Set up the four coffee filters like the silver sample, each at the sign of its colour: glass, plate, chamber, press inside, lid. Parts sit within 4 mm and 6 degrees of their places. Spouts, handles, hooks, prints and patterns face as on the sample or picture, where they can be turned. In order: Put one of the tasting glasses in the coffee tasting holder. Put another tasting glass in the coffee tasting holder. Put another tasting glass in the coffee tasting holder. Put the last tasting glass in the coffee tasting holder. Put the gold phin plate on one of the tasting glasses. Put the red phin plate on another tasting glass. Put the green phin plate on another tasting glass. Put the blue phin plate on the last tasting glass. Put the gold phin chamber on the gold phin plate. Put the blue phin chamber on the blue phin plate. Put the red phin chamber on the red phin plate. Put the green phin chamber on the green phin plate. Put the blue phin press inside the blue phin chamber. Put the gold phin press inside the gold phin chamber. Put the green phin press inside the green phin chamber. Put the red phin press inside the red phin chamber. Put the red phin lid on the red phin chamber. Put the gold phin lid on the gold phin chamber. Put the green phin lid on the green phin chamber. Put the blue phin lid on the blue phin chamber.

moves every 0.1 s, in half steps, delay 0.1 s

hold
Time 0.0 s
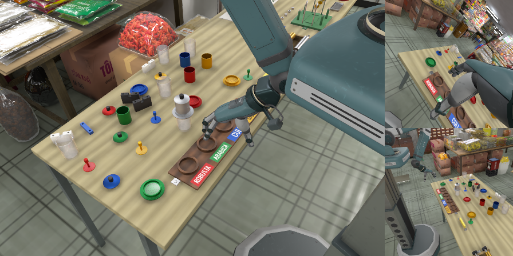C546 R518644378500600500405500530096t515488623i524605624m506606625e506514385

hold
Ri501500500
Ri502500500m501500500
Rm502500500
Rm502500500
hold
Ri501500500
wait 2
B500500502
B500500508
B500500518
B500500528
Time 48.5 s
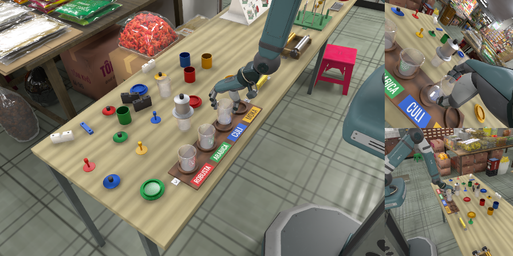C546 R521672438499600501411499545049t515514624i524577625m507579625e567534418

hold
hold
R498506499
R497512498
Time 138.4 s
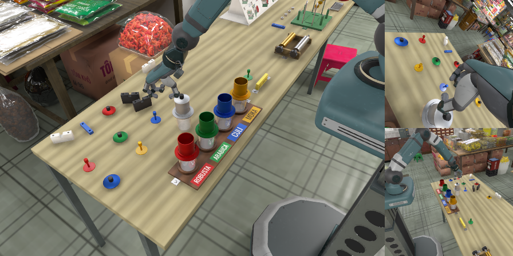C546 R469656435513599496405514526023t516520607i517572608m506543574e550533416

R449570569501510503500m500500501
R461582558501508503500m500500501
R474592543t500500499
R484590528502502501500t500501499i500498499m500500499
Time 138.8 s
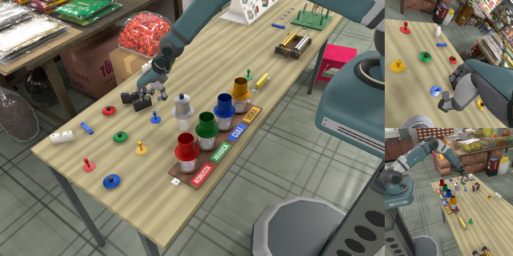C546 R459673449513599495406514533019t516523606i517569608m506544575e540555425

R493572514t500499500i500500499
R498546506501502503500t500502500i500498499
R501520503t501501501i500501501
R502506501i500501501
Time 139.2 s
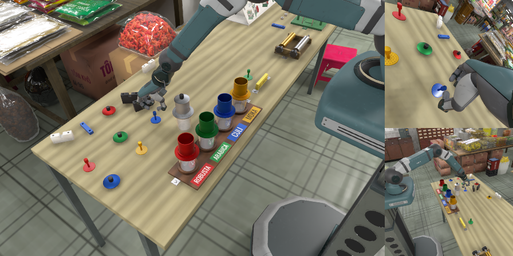C546 R458684451512599495407513534017t516524606i517568607m506544574e537564426

Rm500500501
hold
R500502500t500505500i500495500
R500514500
R501522498i500495500
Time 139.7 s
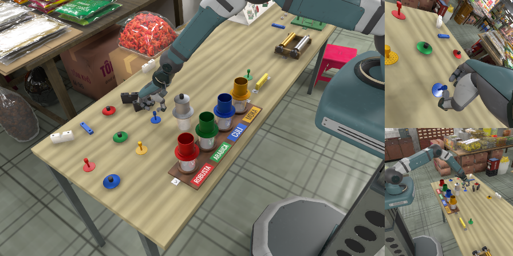C546 R458685451512599496407513534013t517527607i517566608m506543575e537565427

R501520498t501503500i501495500
R500510500i501495500
R502504501t500502500i501495500
R502502501t500503500i501495500
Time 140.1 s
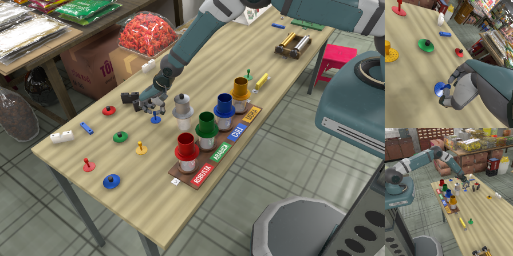C546 R458688451512599496407513533007t518530607i518560608m506543575e536567427

Ri500495500
Rt500504500i500495500
Rt500500499i500499499
Rt500502498i500497498m500500498
Rm500500497
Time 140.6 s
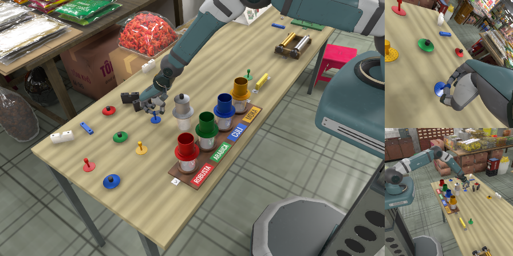C546 R458688451512599496407513534004t518532607i518557608m506543575e536567427

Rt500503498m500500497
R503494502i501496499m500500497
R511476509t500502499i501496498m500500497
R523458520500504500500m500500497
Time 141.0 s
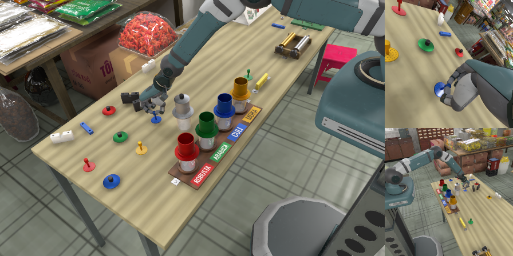C546 R458687451512599496407513534002t518534606i518557608m506544571e537565427

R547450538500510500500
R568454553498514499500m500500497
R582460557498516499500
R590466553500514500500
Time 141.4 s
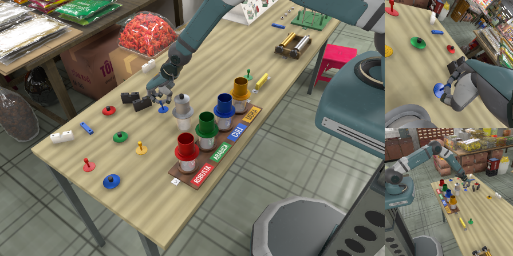C546 R469678459512599495409513540002t518534606i519557608m506544567e544553431

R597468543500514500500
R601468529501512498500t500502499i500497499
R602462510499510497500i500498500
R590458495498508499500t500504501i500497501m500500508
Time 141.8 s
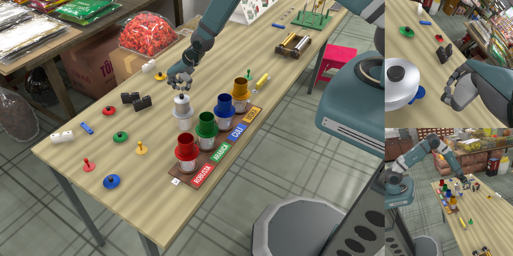C546 R488671466511599494414512549000t518535605i519553606m506544566e553539434

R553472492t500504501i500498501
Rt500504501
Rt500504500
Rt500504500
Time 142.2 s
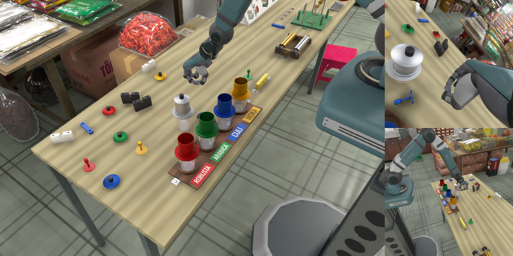C546 R498666465511599493415513551000t518539606i519552608m506543574e557534434

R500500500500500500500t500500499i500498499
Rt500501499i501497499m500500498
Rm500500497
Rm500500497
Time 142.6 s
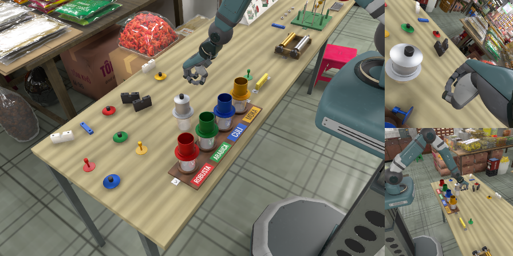C546 R497666465511599493415513551000t518539606i519551608m506543573e557534434

Rt500500502i499500502
Rt500486513i496517514m500500501
Rt493461518i495543518m500500502
Rt498453513i495547512
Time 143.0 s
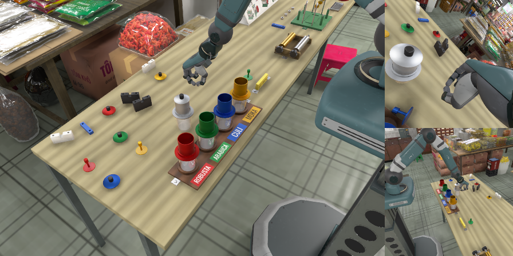C546 R497666465511599493415513551016t517525619i516569623m507543572e557534434

Rt499467505i499534501m500500502
Rt502484499i501514497
Rt501493498i502506498
Rt500495499
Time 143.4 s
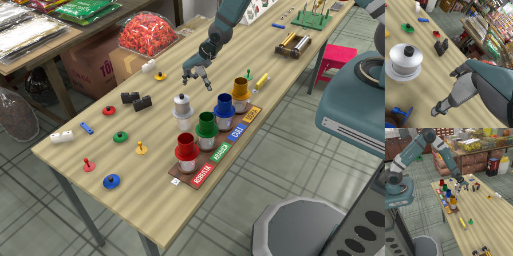C546 R497666465511599493415513551065t516491624i515600626m507543574e557534434

hold
hold
hold
R504502486506502513500
R507506471509504526500
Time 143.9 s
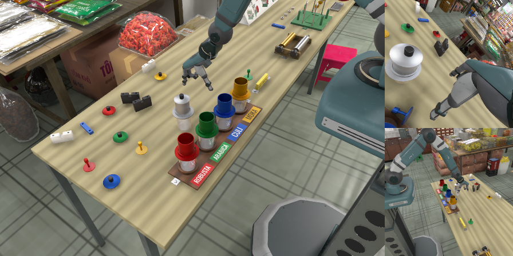C546 R497666465510599494415512552070t515488623i516601625m507543574e557534434

R507520461504504519500
R502538461494506506500
R499552466489506498500
R500554471489506498500
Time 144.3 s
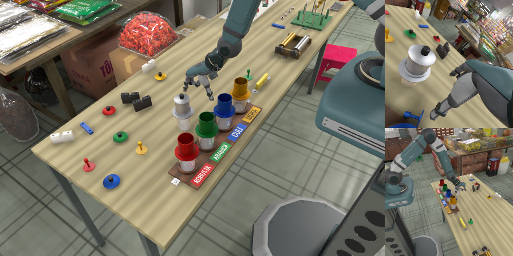C546 R498673457500600493417504555070t515488623i516601625m507543574e553538432

R502550479494504498500
R500544486
R500538493498500499500
R503532499
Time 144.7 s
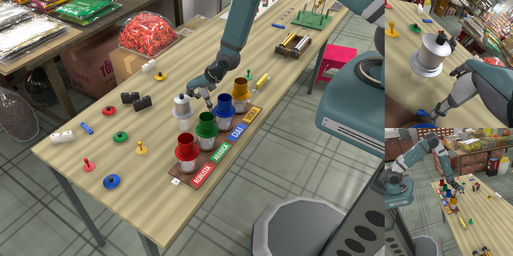C546 R498683454501599489417507556070t515488623i516601625m507543574e549545433

R506520509500502500500
R511510519500504500500
R514504526500506500500
R514502529500508500500
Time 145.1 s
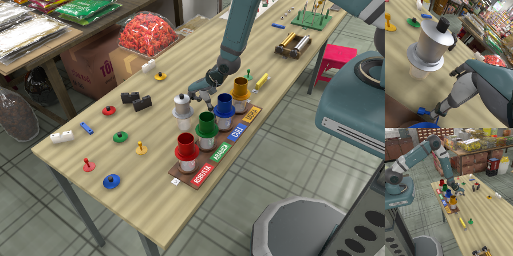C546 R500685457501599490419507558070t515488623i516601625m507543574e548547436

R514502529500508500500
R513500531500506500500
R513502531500506500500
R513502531500508500500
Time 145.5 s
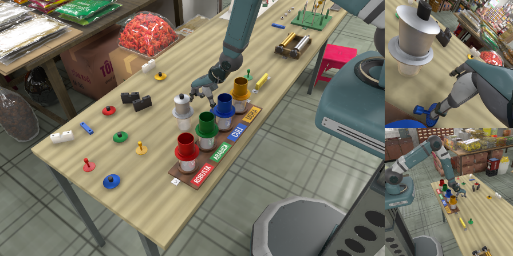C546 R502686463500599489422507562070t515488623i516601625m507543574e550548439

R514498529500508500500
R514492529500506500500
R511486527502506501500
R509478523
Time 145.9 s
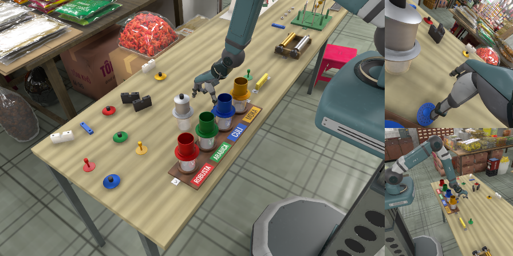C546 R505685468499599489425507566070t515488623i516601625m507543574e552547442

R506468513500502500500
R504462505
R503474499
hold
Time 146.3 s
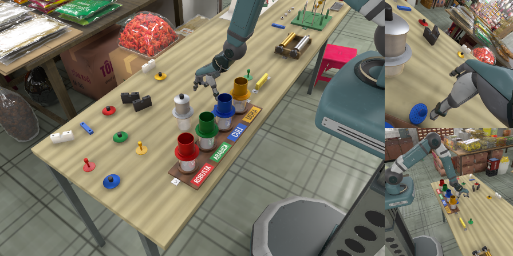C546 R506678470499599490426506567070t515488623i516601625m507543574e555542441

hold
hold
hold
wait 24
R504500498499498497500t500514501i500492500
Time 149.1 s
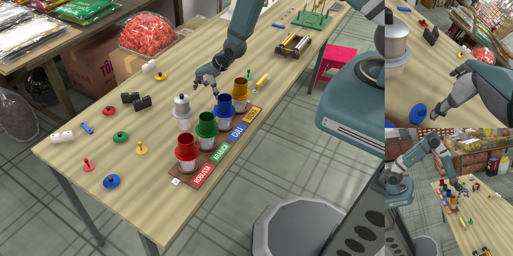C546 R506678470499599490426507567070t515488623i516601625m507543574e555542441

R507500493499496497500t500517500i500489500
R508500488501494496500t500515498
R510500485500492493500t500510493i500490490
R511500483498492492500t500512485i500488482
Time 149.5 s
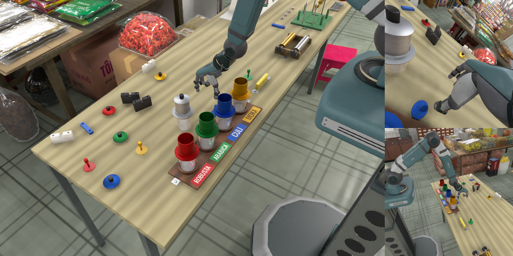C546 R508678468503599490424509564044t516506621i516587624m507543574e556541440

R512500482498492492500t500510485i500490483
R511502481498490492500t501511489i501491491
R511502481499490490500t500506497i499501501
R513504480499490490500t500505498i500497499m500500499
